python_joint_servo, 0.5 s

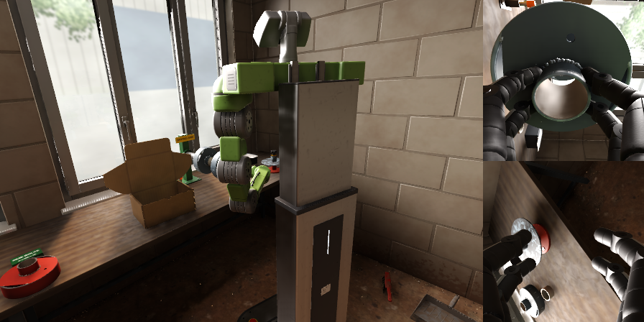R joints 22 -7 29 113 127 118 -35, 496 -427 212, 47 -43 -77, -67 39 -63, 67, tips 18 -42 147, 18 41 146, -18 41 146, -18 -42 146. L joints -48 -6 20 83 72 75 62, 567 -8 202, 97 26 -1, 1 0 100, 39, tips 20 25 145, 18 -30 146, -18 -28 146, -18 24 146. Torso joints 665. Base. Camera -683 596 654, 84 -46 -29, -50 -87 -5
right.servo_j([0.385, -0.126, 0.501, 1.964, 2.218, 2.058, -0.610])
right.gripper.move(0.067)
right.move_thumb(0.018, -0.042, 0.147)
right.move_index(0.018, 0.041, 0.146)
right.move_middle(-0.018, 0.041, 0.146)
right.move_ring(-0.018, -0.042, 0.146)
left.servo_j([-0.840, -0.112, 0.348, 1.441, 1.265, 1.303, 1.089])
left.gripper.move(0.039)
left.move_thumb(0.020, 0.025, 0.145)
left.move_index(0.018, -0.030, 0.146)
left.move_middle(-0.018, -0.028, 0.146)
left.move_ring(-0.018, 0.024, 0.146)
torso.move(0.665)
base.move(0.000, 0.000, 0.000)

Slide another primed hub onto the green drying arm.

right.servo_j([0.387, -0.130, 0.501, 1.968, 2.220, 2.057, -0.610])
right.move_thumb(0.018, -0.042, 0.146)
right.move_middle(-0.018, 0.042, 0.146)
left.servo_j([-0.744, -0.043, 0.324, 1.375, 1.267, 1.182, 1.163])
left.gripper.move(0.024)
left.move_thumb(0.018, -0.004, 0.132)
left.move_index(0.019, 0.017, 0.122)
left.move_middle(-0.017, 0.017, 0.123)
left.move_ring(-0.017, -0.017, 0.123)
